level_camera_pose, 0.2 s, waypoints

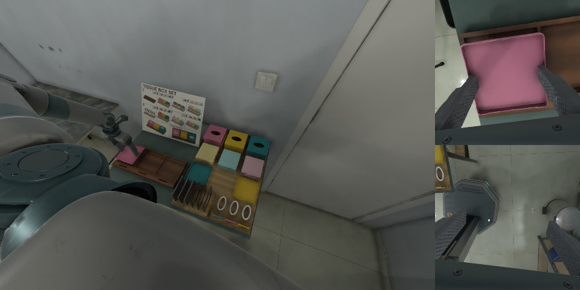R 436 287 12, 0 100 0, 86 0 -52, 128. L -499 778 516, 0 100 0, 94 0 -34, 94. Base. Camera 838, 0 81 59, 100 0 0
R609572253500600500586500448128 L375695379500600500594500466094 B500500500

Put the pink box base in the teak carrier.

L375697380500600500594500466099
